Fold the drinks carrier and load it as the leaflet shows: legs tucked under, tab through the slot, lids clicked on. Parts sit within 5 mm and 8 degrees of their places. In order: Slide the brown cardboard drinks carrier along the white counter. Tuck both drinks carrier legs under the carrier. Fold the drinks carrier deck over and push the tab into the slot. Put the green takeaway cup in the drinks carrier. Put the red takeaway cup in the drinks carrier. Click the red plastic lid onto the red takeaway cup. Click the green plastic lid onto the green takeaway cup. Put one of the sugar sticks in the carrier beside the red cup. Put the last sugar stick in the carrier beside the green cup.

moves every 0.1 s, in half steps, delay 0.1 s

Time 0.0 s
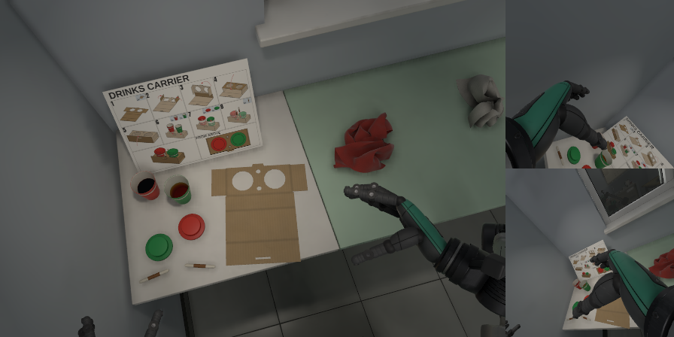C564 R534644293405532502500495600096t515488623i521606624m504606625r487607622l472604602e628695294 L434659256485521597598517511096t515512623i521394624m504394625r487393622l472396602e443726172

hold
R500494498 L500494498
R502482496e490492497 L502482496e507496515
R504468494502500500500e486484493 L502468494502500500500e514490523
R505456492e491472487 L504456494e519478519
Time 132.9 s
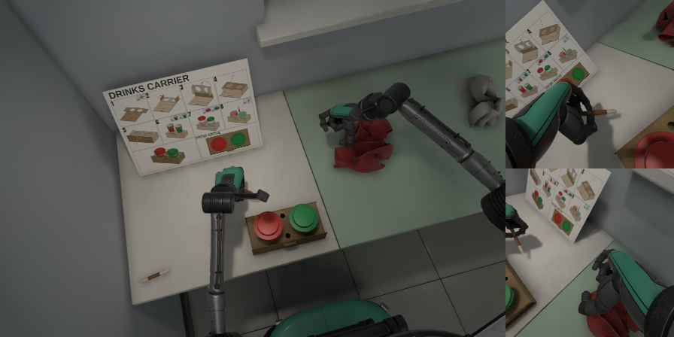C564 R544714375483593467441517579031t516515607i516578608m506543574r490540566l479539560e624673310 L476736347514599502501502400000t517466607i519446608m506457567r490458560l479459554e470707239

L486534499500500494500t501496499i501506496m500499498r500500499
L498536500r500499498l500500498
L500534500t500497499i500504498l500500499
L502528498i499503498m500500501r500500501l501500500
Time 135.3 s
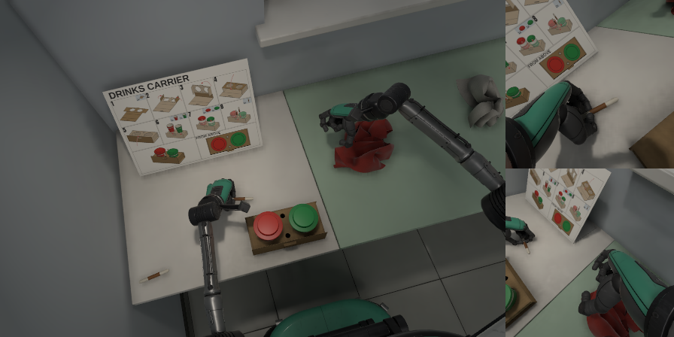C564 R544714375483593467441517579031t516515607i516578608m506543574r490540566l479539560e624673309 L469758347520598502501502400000t517466606i519447607m506456567r490458559l479459554e472708240

L498504500t500499500i500501499m500500501r500499500l500500501
L498502500t500501500i500499500m500500501r500500501
Lt500502500
L500502500t500503501i500498500
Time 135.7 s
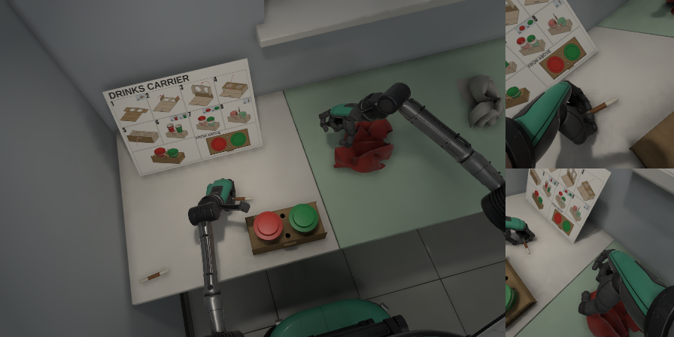C564 R544714375483593467441517579031t516515607i516578608m506543574r490540566l479539560e624673309 L469758347520598502501502400000t517466606i519446607m507456566r490458559l478459554e472708240

Lt500503501i500497500
Lt500506501i499492500m500500501r500500501
Lt500508501i499490500m500501503r500500502l500500502
Lt500509501i499492500m500500505
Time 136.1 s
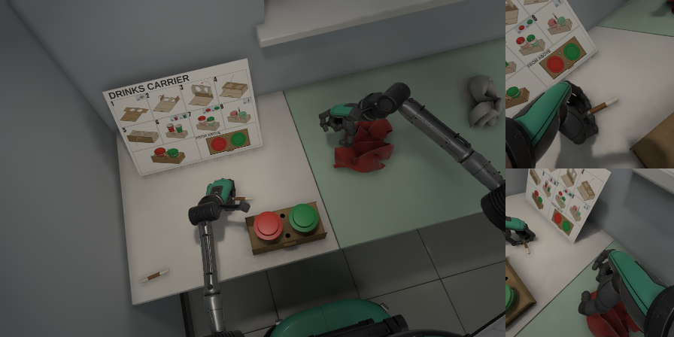C564 R544714375483593467441517579031t516515607i516578608m506543574r490540566l479539560e624673310 L469758347520598502501502400005t517469606i519442607m507456567r490458560l478459554e472708240

Lt499506500m500500505r500500502
Lm500500504r500500502l500500502
Lr500500502
L492500497t500501499m500500502r500500502
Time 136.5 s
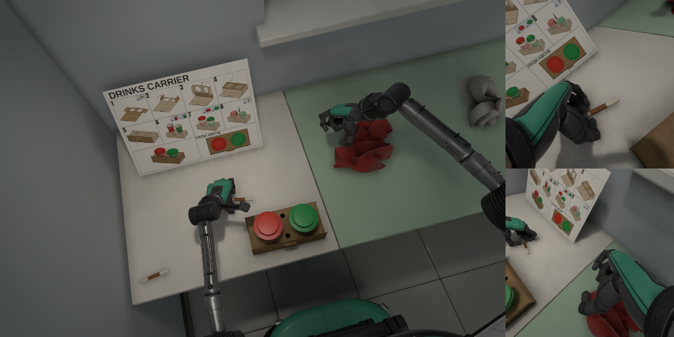C564 R544714375483593467441517579031t516515607i516578608m506543574r490540566l479539560e624673310 L469758347520598502501502400017t517477606i518435607m507456572r490458562l478459556e472708240

L486500497500502498500t500500499r500500502l501500501
L484502497t500499499
L486502499r500501501
L490502499t500498501r500501501l500501501
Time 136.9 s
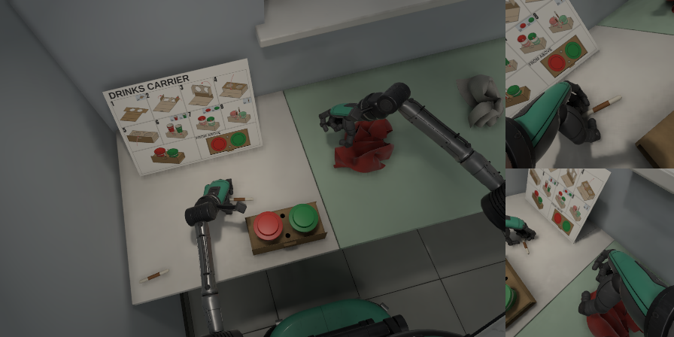C564 R544714375483593467441517579031t516515607i516578608m506543574r490540566l479539560e624673309 L467758347521598501500501400017t517477605i518434607m507456574r490458564l478460558e471707240

L496504500t500497502r500501501
Lt500497501
Lt499500501i500501500
Lt499498500i500504499m500500498r500500498l501500499
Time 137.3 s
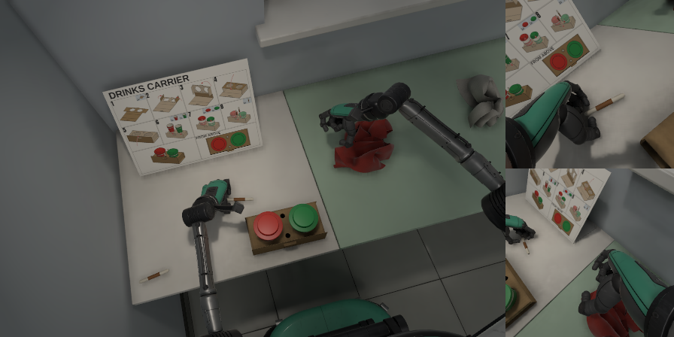C564 R544714375483593467441517579031t516515607i516578608m506543574r490540566l479539560e624673309 L465758347521598502500502400014t518474606i518434607m507456574r490459566l478461559e471707240

Lt499497500m500500497r500500497l501500497
Lm500500497r500500497
Lt500499500i500497501m500500502r500500502l500500502
Lt500498501i500501501
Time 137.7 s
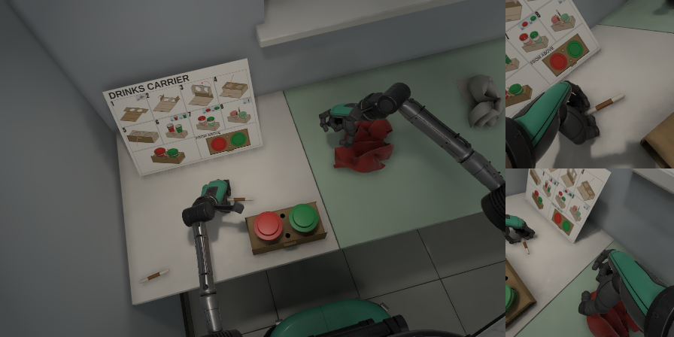C564 R544714375483593467441517579031t516515607i516578608m506543574r490540566l479539560e624673309 L465758347521598501500502400010t517472605i518438607m507456572r490460563l479460557e471707240

L504504500t500496501i500504501
L504502500
Lt500496501i501505500
Lt500497501i501505500
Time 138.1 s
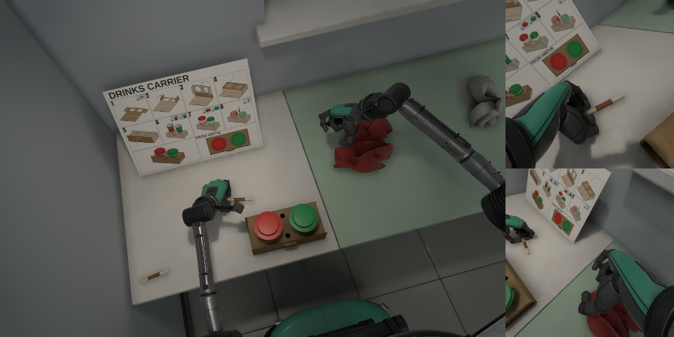C564 R544714375483593467441517579031t516515607i516578608m506543574r490540566l479539560e624673310 L465758347521598502500502400005t518468606i518440608m507456574r490460566l479461560e471707240

Lt500497501i501505500
Lt500497500i500505500
Lt500501499i500501499
Lt500498499i500502498m500500498r500500498l500500498
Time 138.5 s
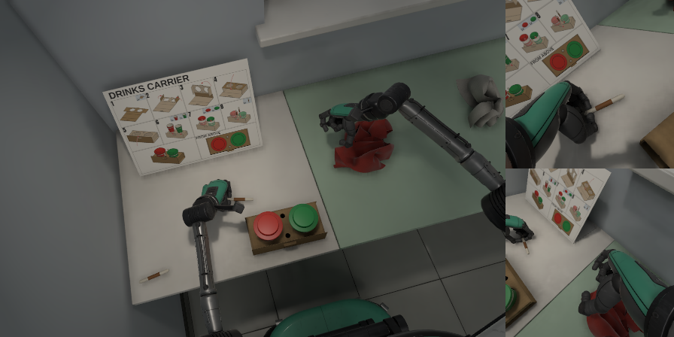C564 R544714375483593467441517579031t516515607i516578608m506543574r490540566l479539560e624673310 L465758347521598502500502400000t518466606i519445608m507456574r490460566l479461560e471707240

Lt500498499m500500497r500500497
Lt500497499i500503499m500500497l501500497
Lt500497499m500500497r500500497
L502502500i501504498m500500497r500500497l501499498
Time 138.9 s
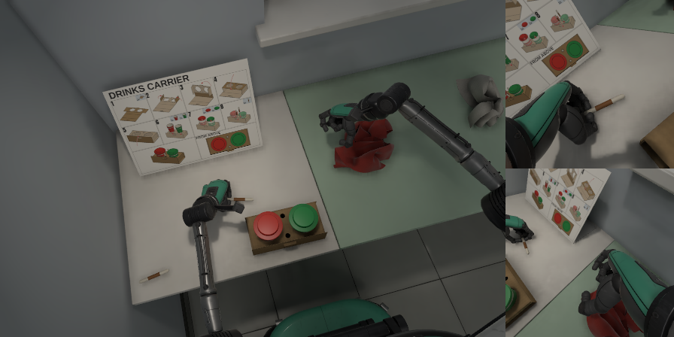C564 R544714375483593467441517579031t516515607i516578608m506543574r490540566l479539560e624673310 L465758347521598502500502400000t518465605i519445607m507456572r490460563l479460558e471707240

Lm500500497r500500497l500500498
Lm500500497r500500497l500500498
L502500500
L502496500i500504499m500500497r500499498l500499498
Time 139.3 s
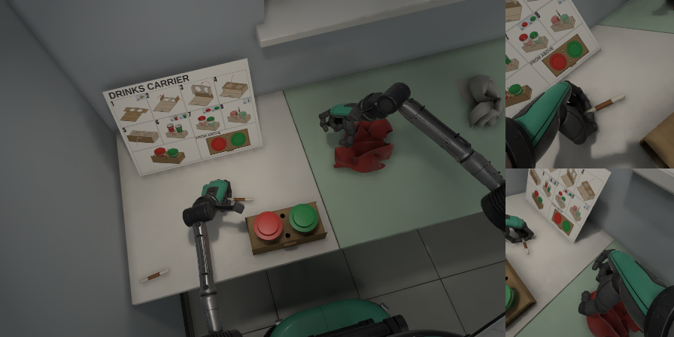C564 R544714375483593467441517579031t516515607i516578608m506543574r490540566l479539560e624673310 L466758347521598502500502400000t518465605i519445607m507456568r490460561l479460555e471707240

L502490500
L500484500t500498499i500503499
L500476498
L500464494502498504500m500500501r500499501l500500501
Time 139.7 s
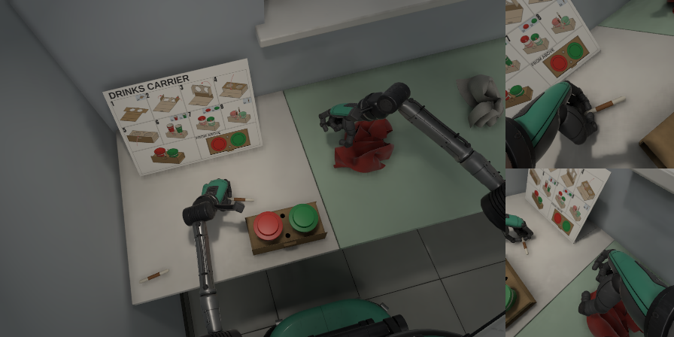C564 R544714375483593467441517579031t516515607i516578608m506543574r490540566l479539560e624673310 L466757347521598501500502400000t518465606i519446608m507456565r490459558l479459553e471707240

L501450488499498510500
L504424478499496516500
L504402468498496524500
L505390462498494528500t500496499i501504498r499500499l500500499
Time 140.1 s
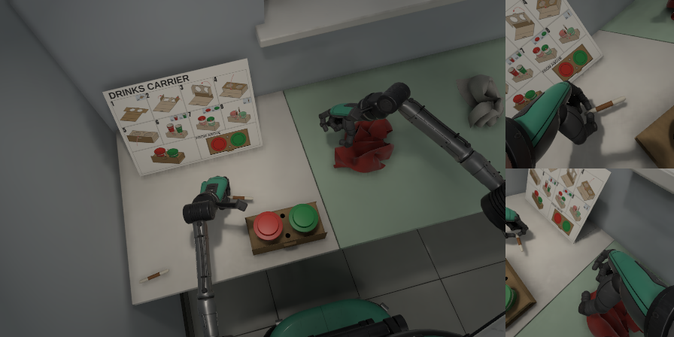C564 R544714375483593467441517579031t516515607i516578608m506543574r490540566l479539560e624673309 L466746344515599502501502400000t518465606i519446608m507456566r490458559l478459554e468707236

L505390460496494528500i501505498m500500499
L505396458496494530500
L507408456496492534500r500500499
L507438450495492540500m500499499l501500499
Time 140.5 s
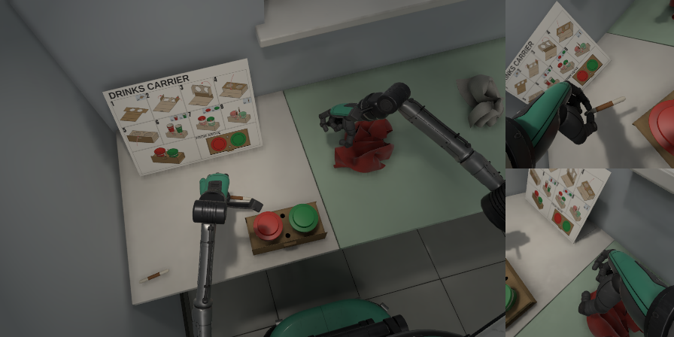C564 R544714375483593467441517579031t516515607i516578608m506543574r490540566l479539560e624673309 L466723336493600501505501400000t517465606i519446608m507456565r490458558l478459553e462704232

L508470442495490544500
L508492436495490548500
L511500433495490550500
L509504434495490550500
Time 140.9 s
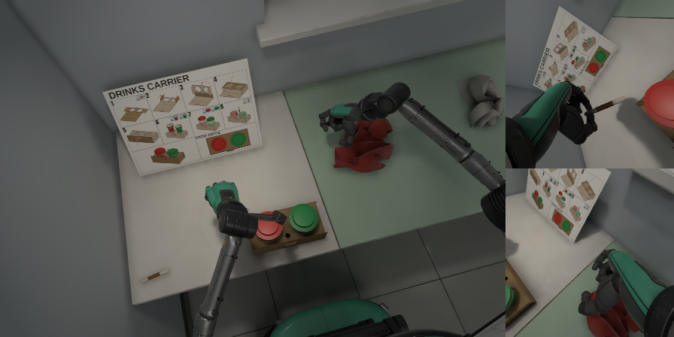C564 R544714375483593467441517579031t516515607i516578608m506543574r490540566l479539560e624673310 L467715324463593497512501401000t517465606i519446609m507455564r490458558l479459552e458702229

L508512438495488548500
L507534454495490536500
L504556468496494524500
L501570482497498516500
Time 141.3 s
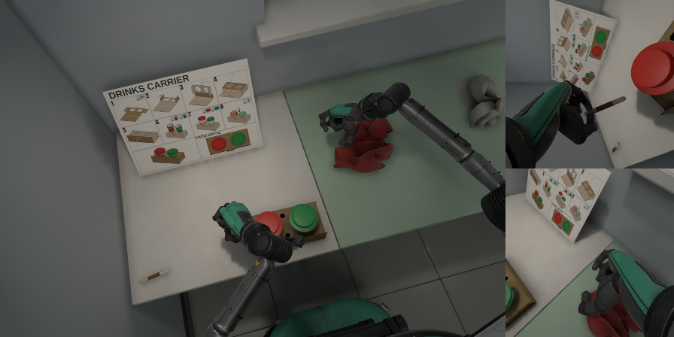C564 R544714375483593467441517579031t516515607i516578608m506543574r490540566l479539560e624673310 L468717312436577491519504402000t517465606i519446609m507455564r490458558l479459552e457702224

L503574488497498510500t501497499i501503498m500500501
L510560495t500498499m500501502r500500501l500500501
L518540499500500502500i500503498r500500502l500500502
L518520503m500501502
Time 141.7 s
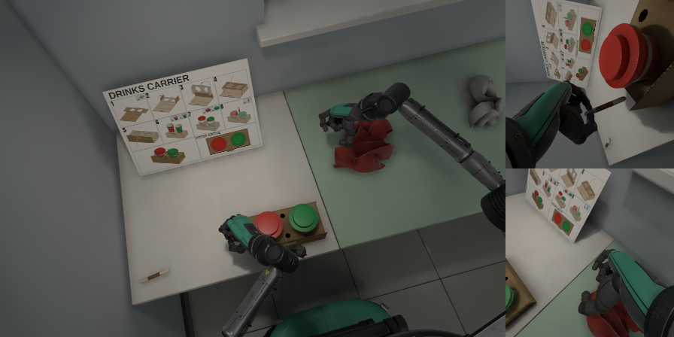C564 R544714375483593467441517579031t516515607i516578608m506543574r490540566l479539560e624673310 L468731309431571488520503402000t518465606i519446608m507455565r490458558l479459552e460704221

L514510503
L510500503501500490500
L510494501503502480500
L512490501506502474500
